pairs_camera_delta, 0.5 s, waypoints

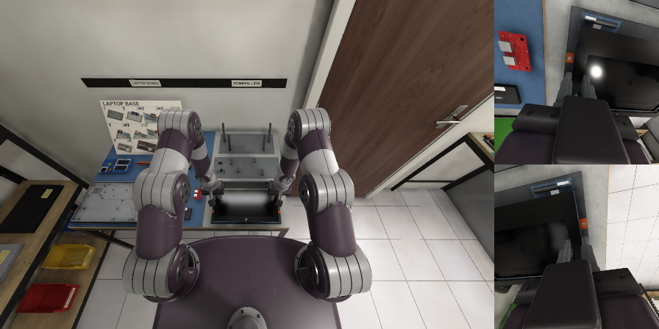R 135 159 886, -6 57 82, 100 3 5, 20. L -144 158 883, 9 57 82, 100 -4 -7, 20. Base. Head 0 55. Camera 847, 0 -57 -82

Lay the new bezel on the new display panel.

R: position x=+3 y=+4 z=+5 rotation rx=+0.1 ry=+0.4 rz=-0.6 grip=-4 | L: position x=-3 y=+5 z=+6 rotation rx=+0.2 ry=-0.5 rz=+0.5 grip=-4 | base forward=+0 left=+0 turn_left=+0.0
